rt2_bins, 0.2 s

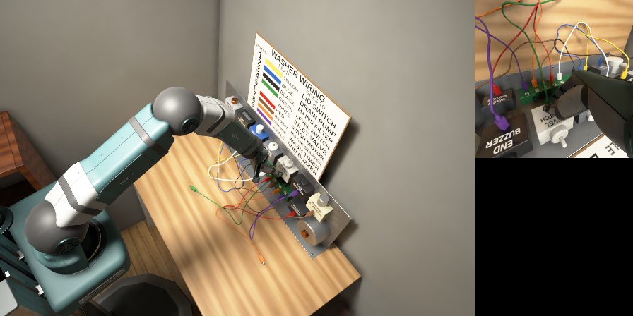R 697 -98 190, 60 -59 -54, 4 70 -71, 0, tips 18 37 124, 16 58 125, 6 45 64. Base. Camera 110 -425 1134, 44 40 -80, 73 -68 7

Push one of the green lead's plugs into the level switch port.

0 124 130 128 128 130 128 255 127 119 132 126 137 133 128 128 128 128 128 128
